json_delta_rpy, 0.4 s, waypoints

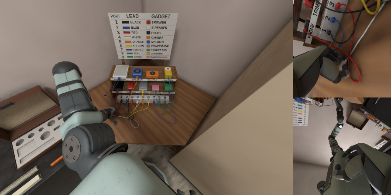R 151 -52 982, 33 26 91, -35 93 -14, 14, tips 15 21 91, 14 58 92, 6 36 62, -9 34 55. L 237 500 798, -10 19 -98, -89 -46 0, 3, tips 15 -28 90, 15 -50 91, 6 -37 56, -8 -34 50. Base. Head 39 52. Camera 110 49 1510, 48 39 -78, 64 -77 0

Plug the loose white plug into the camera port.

{"right": {"position": {"x": -0.2, "y": 0.1, "z": 0.1}, "thumb": {"thumb_x": 0.5, "thumb_y": -0.7, "thumb_z": 0.0}, "index": {"index_x": -0.2, "index_y": -0.5, "index_z": -0.1}, "middle": {"middle_x": 0.0, "middle_y": 0.4, "middle_z": -0.4}, "ring": {"ring_x": 0.0, "ring_y": -0.1, "ring_z": -0.5}}, "left": {"position": {"x": -54.4, "y": 5.2, "z": 18.2}, "rotation": {"roll": -0.1, "pitch": -0.2, "yaw": -16.6}, "grip": 0.00, "thumb": {"thumb_x": 1.0, "thumb_y": -12.7, "thumb_z": -6.4}, "index": {"index_x": 2.1, "index_y": 12.1, "index_z": -6.2}, "middle": {"middle_x": 0.0, "middle_y": -0.5, "middle_z": -1.7}, "ring": {"ring_x": 0.0, "ring_y": -1.6, "ring_z": -2.8}}, "base": {"forward": 0.1, "left": 0.1, "turn_left": 0.0}}
